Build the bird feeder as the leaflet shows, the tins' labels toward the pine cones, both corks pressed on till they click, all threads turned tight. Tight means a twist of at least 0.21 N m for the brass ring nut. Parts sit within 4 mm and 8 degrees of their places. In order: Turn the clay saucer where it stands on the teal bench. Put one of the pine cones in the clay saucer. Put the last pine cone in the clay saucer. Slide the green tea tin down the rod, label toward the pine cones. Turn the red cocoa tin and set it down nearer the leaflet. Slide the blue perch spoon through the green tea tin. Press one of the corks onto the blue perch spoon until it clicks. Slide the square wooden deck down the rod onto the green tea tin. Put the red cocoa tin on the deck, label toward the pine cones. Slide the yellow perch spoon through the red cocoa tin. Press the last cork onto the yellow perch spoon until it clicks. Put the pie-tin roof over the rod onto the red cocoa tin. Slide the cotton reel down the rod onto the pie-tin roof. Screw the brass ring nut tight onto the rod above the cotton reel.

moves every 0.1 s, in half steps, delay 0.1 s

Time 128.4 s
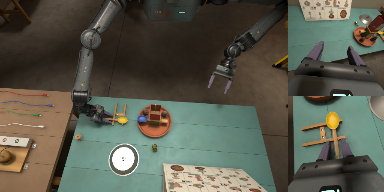C561 R442745344564577493489500401034e426652416 L592700368466557425409500541076e678632457

hold
hold
hold
hold
hold
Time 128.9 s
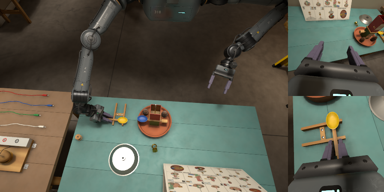C561 R442745344564577493489500401011e426652415 L592700368466557425409500541076e678632457

hold
hold
R502476501 L486500502501508498500
R508452506 L470500507502520497500
R525438516 L454500511505528496500e495498484
R549440531 L448500514506534495500e495498474
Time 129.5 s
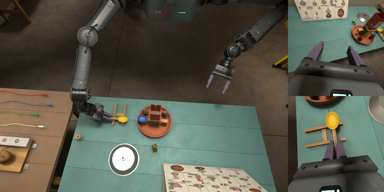C561 R444737346564577493489500401011e418645419 L586700369458559431415501553076e677631455

R569440541 L445502517506536495500e489496464
R575442543501502498500 L445500517506538495500e488496462
R577444544 L444500516505538496500
R577448547 L443498517504538498500
R579450548 L443496517504538498500
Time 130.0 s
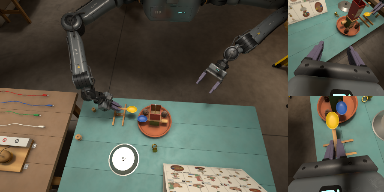C561 R462723356564577492488500401011e404638432 L572701373441564450436501577076e674630444

R580452547500502500500 L444498516503538500497
R580456547 L445498517502538501500
R580462549 L445498517500538503494
R584468552501500498500 L445498517500538503500e472488450
R585472550 L446498520499538504497
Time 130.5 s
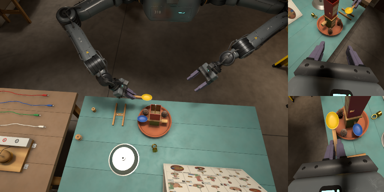C561 R484711369563577491487500401011e401636437 L557700378427564475467499595070e667628430

R586476551500502497500 L445496517498538506500
R586478551 L447496518500536507495
R584482552 L447496518500536507500
R577484547500500500500 L454496516500534507500
R560488537 L463496513498526506500
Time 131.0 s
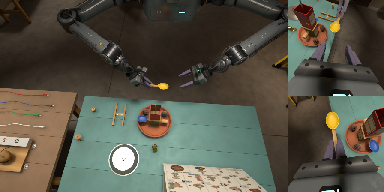C561 R507705383564577490486500401011e404637433 L542699383420559502502499600062e658628417

R543492526 L473498510498518506500
R522496514 L485500507500510503500
R508498503 L496500502500504500497
L501498498
hold
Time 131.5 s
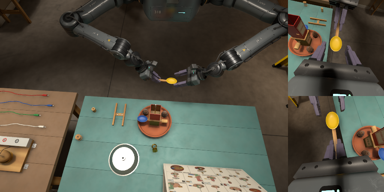C561 R515703388564577490486500401011e406638430 L537699385419557512515500599062e655628414

hold
hold
hold
L486506502
R500500500500502500500 L473512503501498498500
L469516505
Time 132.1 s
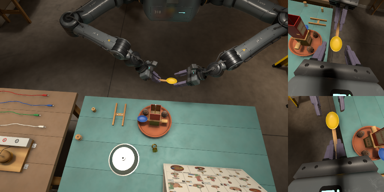C561 R515703388564577490485500401011e406638430 L536699385419557512514500599059e653629412

L472518504500500497500e476502475
Re502494497 L476518505
L479514502500500500500
L489510502
hold
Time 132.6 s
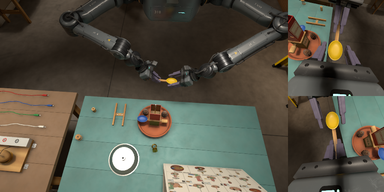C561 R515703388563577490485500401011e406637430 L529704386420558512514500599059e648630407

hold
L500500500500500500473
hold
hold
hold
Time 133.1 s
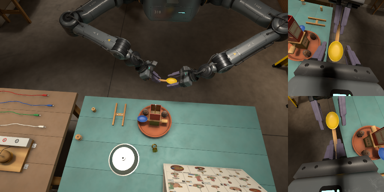C561 R515703388564577490485500401011e406637430 L529704386420558512514500599048e648630407

hold
hold
hold
hold
R500500500500500500521
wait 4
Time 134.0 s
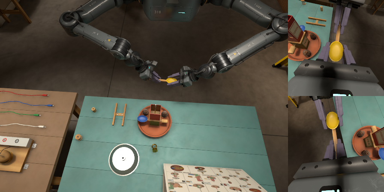C561 R515703388564577490485500401023e406637430 L529704386420558512514500599040e648630407

hold
R492490501
R478474503
R462462504500502500500
R450458503500508500500
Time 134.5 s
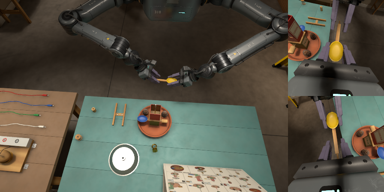C561 R512700388564576490485500401032e403635434 L529704386420558512514500599040e648630407

R447468498499518502500 L504502491
R448490494497528500500 L514508471
R449504488497532500500 L524514448500498500500
R449508488497534500500 L532518429
R449506488496536499500 L535520419499498502500
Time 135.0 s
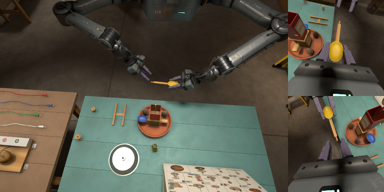C561 R497695387559577475463498407032e394633448 L533706378419558511513499599040e647631407

R448508489494536498500 L537522416
R447508488494536498500 L537524416500496500500
R447508488495534496500 L537524416500496500500
R447506488494534495500 L537522416
R448506489492536494500 L535520419499498502500
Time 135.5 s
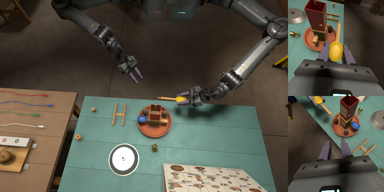C561 R483697384549573452434495425032e389634463 L543712355419557509511500599040e641634403

R448506489492534494500 L530518433
R447506488493534492500 L522514449
R448506489492534491500 L514508468498498499500
R448506489490532490500
R449504492490532490500
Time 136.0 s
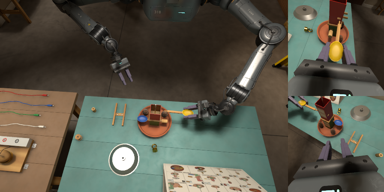C561 R468699381535566433413496450032e387633476 L549716340418557508510501600040e636637400

R449504492490530490500 L500500500
R456504492492526491500
R466504492492520494500
R481502496495512496500
R493500500
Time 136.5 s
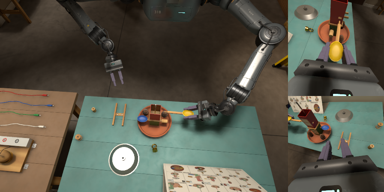C561 R457700379522558422404500472032e387633482 L549716340418557508510501600040e636637400

hold
hold
hold
L488500503499498502500
L475500507496496502500
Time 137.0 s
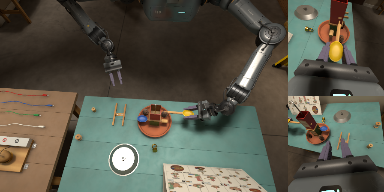C561 R456700379522558421404500473032e387633482 L548716341418557507509501600040e636637400

L467502508
L464500505
L463498503
L463498503
L463500503
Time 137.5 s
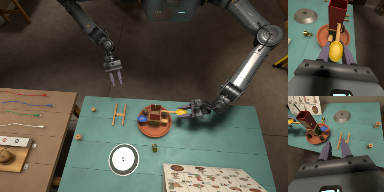C561 R456700379522558421404500473032e387633482 L538716342418557505508502600040e633638398

L463500503
L465500504
L466500502
L463500503
L463500503
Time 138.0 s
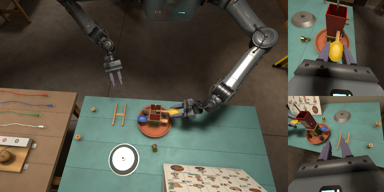C561 R457700379522558421404500473032e387633482 L528716343418557505508502600040e628640396

L468500503
L472500504
L484500501
L493500500
hold
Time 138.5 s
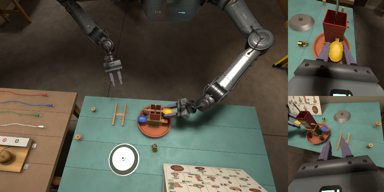C561 R456700379522558421404500473032e387633482 L522716344418557505508502600040e624641395

hold
L502500501500500500516
hold
hold
hold
hold
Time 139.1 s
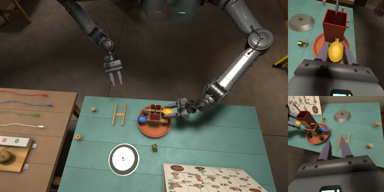C561 R456700379522558421404500473032e387633482 L522716344418557505508502600056e624641395

hold
L503498500
L517484497
L534468498500498500500e530468510
R501500498 L553460502500492497500e551464518
L563464509501484496500e567470530
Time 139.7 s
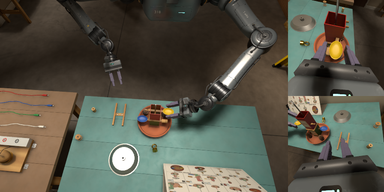C561 R456700379522558421404500473032e387633482 L528711343418557504506503600056e631635397

L564476517502474494500
L561488522502468494500
L558494526502466494500
L561494525504464495500
L561494525502464497500
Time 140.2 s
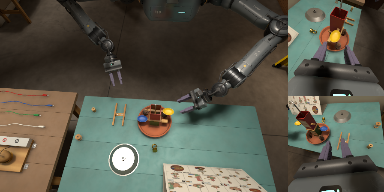C561 R456700379522558421404500473032e387633482 L545706349423561483479501598056e651632410

L563494526501464496500
L563494526501464496500
L562494523501464498500
L562494523500464500500
L561494525499464502500
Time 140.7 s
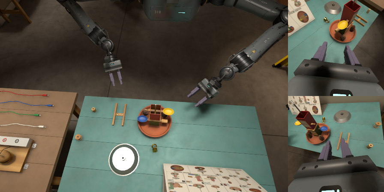C561 R456700379522558421404500473032e387633482 L562704355435564458447501585056e666632427

L563494526499466502500
L564492525498466503500
L564492525495464504500
L563494526495464504500
L561492525496466505500
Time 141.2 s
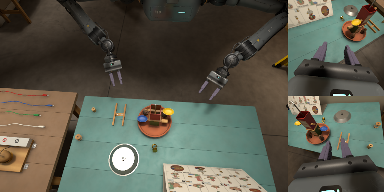C561 R456700379522558421404500473032e387633482 L580702362452561437422502562056e675633446

L558492523496468505500
L546494519496474502500
L532496514496482502500
L515498506
hold
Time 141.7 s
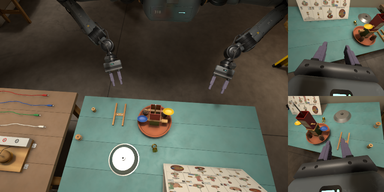C561 R456700379522558421404500473032e387633482 L592701368466557425409501542056e678632458

L498500499500500500500
hold
hold
B500494500
B499483501
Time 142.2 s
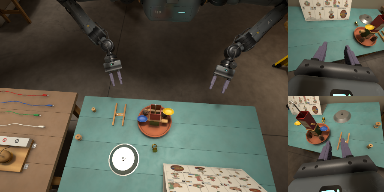C561 R456700379522558421404500473032e386633482 L592701368466557425409501541056e677632457

B499471501
B499460501
B498451501
B497444502
B497439502
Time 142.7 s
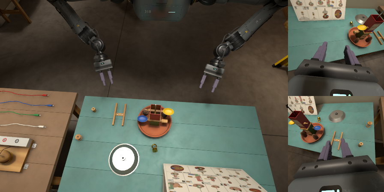C561 R437700381522558421404500473032e363633484 L573700370466557425409501541056e654632461

B498436502
B498436502
B498438502
B498442502
B498448501
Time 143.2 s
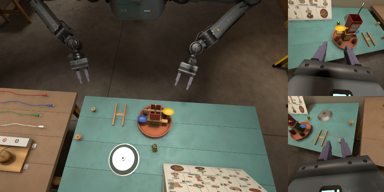C561 R403700384523558422404500472032e329633487 L539701375467557425409501540056e620632466

B498456501
B498465501
B499476501
B500489500
hold
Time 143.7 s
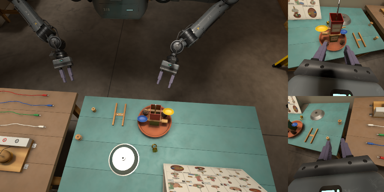C561 R383700386523558422404500472032e312633488 L519701377467557425408500540056e604632468

hold
hold
hold
hold
hold
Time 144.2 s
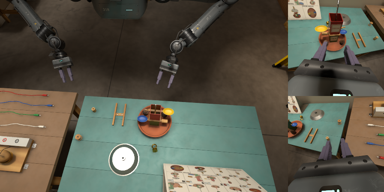C561 R384700386523558422404500472032e313633488 L520701377467557425408501540056e604632468

L496500499
L474508495500504500500
L446514492500508500500
L422520487500512500500
L403526486499516502500
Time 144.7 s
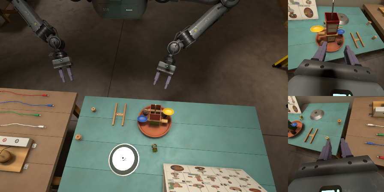C561 R384700386523558422404500472032e313633488 L512703376464557426410501544056e601635457

L395528484499516502500
L395530484500516500500e448526399
L395528484500518500500e440526406
L395528484499518502497e434528414
L395528487499516502500e431528422
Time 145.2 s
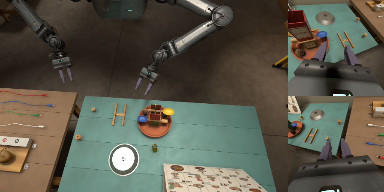C561 R384700386523558422404500472032e313633488 L483711372452556432418500558056e586643431

L395528487499516502500e428528429
L393528486499516502500e427528437
L395526484499518502500e421526442
L396528486499518502500
L396528486499516502495
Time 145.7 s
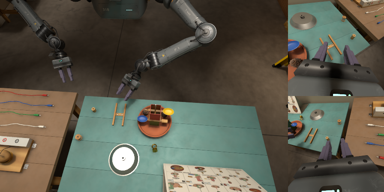C561 R384700386523558422404500472032e313633488 L454718367441555440429500570053e565651414

L395528487498516503500
L395526487498516503500
L401526486499516502500
L407526488499516502496e415520480
L426520490499512502500e429512485
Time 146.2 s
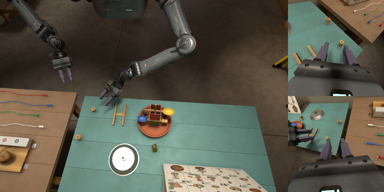C561 R384700386523558422404500472032e313633488 L425726364432553449440500580044e541658406

L446514492497508500500
L474508495
L493502500500502500500
hold
L503500500
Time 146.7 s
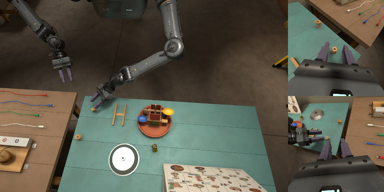C561 R384700386523558422404500472032e313633488 L415729363429552453445500583044e534659405

hold
hold
L494516495
L487530491
L482538491
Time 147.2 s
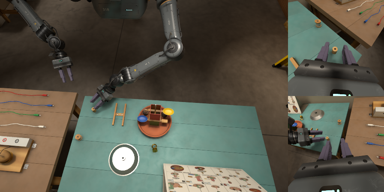C561 R384700386523558422404500472032e313633488 L414732361429552453445500583044e531661405

L480538490
L484534488
L486528492
L494516495
hold
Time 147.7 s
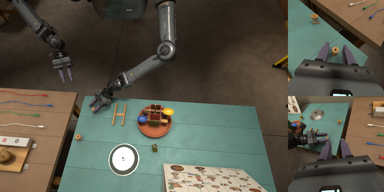C561 R384700386523558422404500472032e313633488 L410740359429552453445500583044e525666407

hold
L500500500499500502469
hold
hold
hold
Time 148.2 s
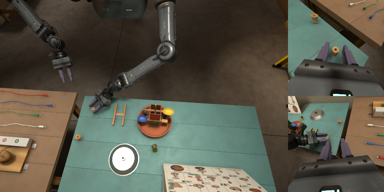C561 R384700386523558422404500472032e313633488 L410740359428551452445500583030e525667407

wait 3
L500500500500500500491
hold
hold
R526500502500496497500 L504474501503498500500
R555502503498492493500 L513450502506496502500
R579504504498488489500 L546450509512492507500
